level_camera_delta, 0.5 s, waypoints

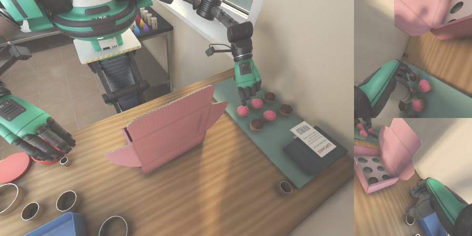R -285 347 185, 11 99 -7, 86 -13 -49, 40, tips 15 19 124, 21 74 126, 4 74 125, -13 75 122, -28 77 109. L 245 440 415, 31 95 -4, 4 3 100, 31, tips 15 -14 124, 15 -76 125, 6 -43 73, -10 -40 65, -21 -39 59. Base. Camera 1397, 0 81 59, 100 0 0

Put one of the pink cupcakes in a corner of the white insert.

R500500500t500500500i500499499m500500500r500500500l500500500 L590515535501524486507t500503500i500493500m500500502r500500502l500500501 B500500500
